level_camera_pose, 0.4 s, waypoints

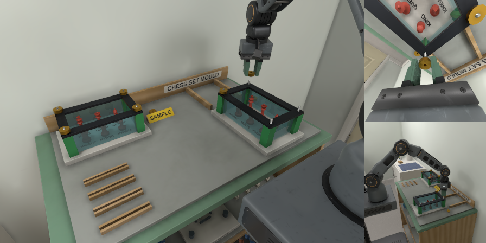R 238 336 768, 0 100 0, -100 0 3, 26. Base. Camera 495, -1 58 81, 100 1 0
R559584442500600500400500503026 B500500500

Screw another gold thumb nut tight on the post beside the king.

R559586442500600500400500503000
